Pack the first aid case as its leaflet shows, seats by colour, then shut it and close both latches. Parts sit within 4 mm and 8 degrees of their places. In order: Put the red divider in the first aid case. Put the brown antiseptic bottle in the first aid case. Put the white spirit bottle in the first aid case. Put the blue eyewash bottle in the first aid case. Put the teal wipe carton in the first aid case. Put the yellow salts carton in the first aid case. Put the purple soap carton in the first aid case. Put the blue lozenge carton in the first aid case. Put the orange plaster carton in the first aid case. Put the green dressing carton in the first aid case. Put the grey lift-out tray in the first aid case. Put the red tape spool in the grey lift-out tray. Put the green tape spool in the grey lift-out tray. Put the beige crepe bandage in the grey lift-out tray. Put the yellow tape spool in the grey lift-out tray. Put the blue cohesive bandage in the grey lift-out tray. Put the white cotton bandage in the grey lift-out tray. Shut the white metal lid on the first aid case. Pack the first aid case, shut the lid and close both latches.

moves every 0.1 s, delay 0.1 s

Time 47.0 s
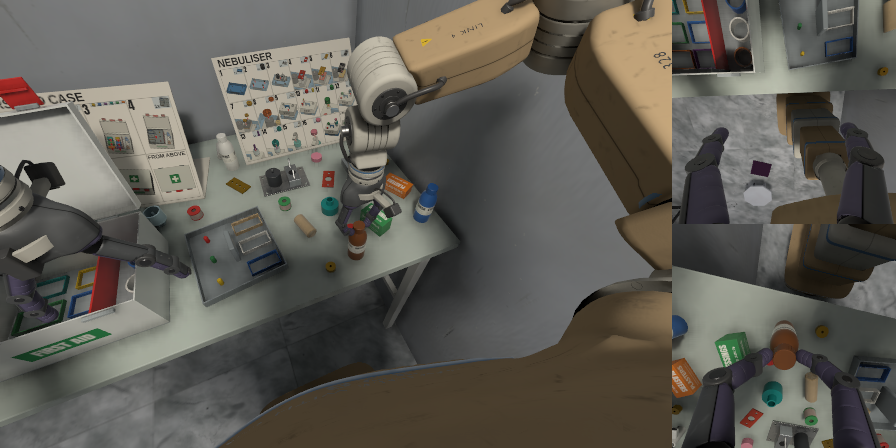C552 R513614336500600500416500446025t500479646i500521646e561519330 L434578283500600500592500538126t500575646i500426647e395493246

Rt500524489i500465482
Rt500524489i500466482
Rt500524489i500466482
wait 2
R500484499
R500469499
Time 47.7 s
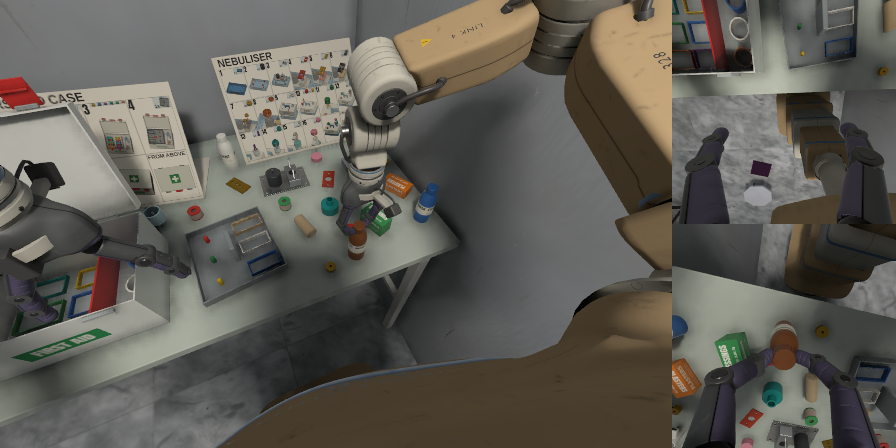C552 R513612336500600500416500446019t500482645i500518645e561518330 L434578283500600500592500538126t500575646i500426647e395493246

R500457499e504473491
R501450498e504469488
R500445498e502464484
R498446496e499464481
R491450489e492467480
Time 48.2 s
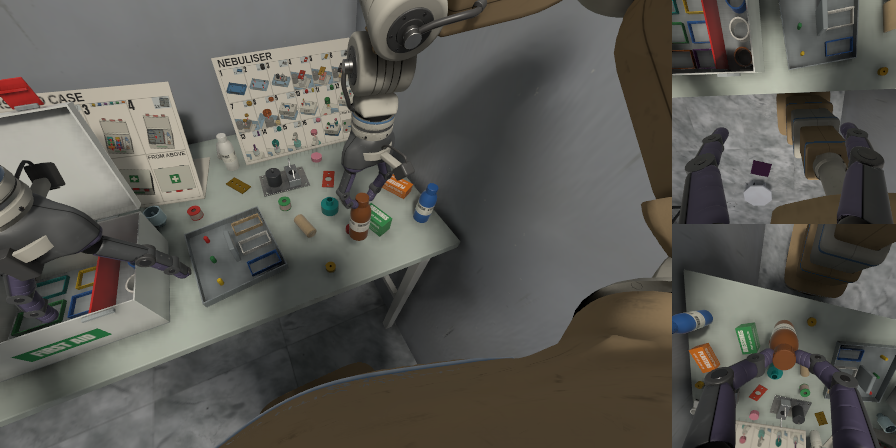C552 R513587336499600501416500446019t500482645i500518645e564501323 L434578283500600500592500538126t500575646i500426647e395493246

R482458479e485470479
R474473469499501500500e477478482
R468486462
R466494461
R469497463
